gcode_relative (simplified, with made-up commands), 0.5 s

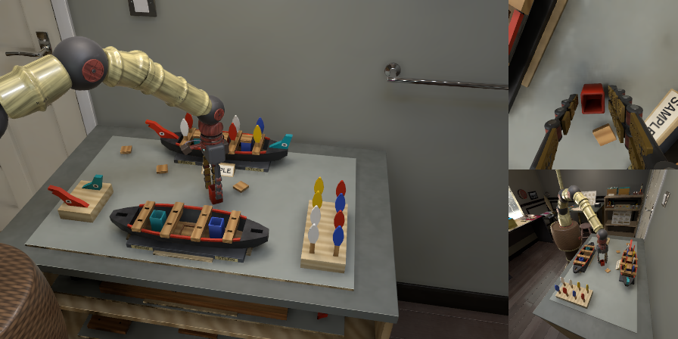R 635 -411 62, -1 1 -100, 85 53 0, 52. Base. Camera -464 -735 966, 79 14 -59, 17 -99 -1

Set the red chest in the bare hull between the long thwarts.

G91 G1 X0.0 Y0.0 Z0.0 A0.0 B0.0 C0.0 S26.7
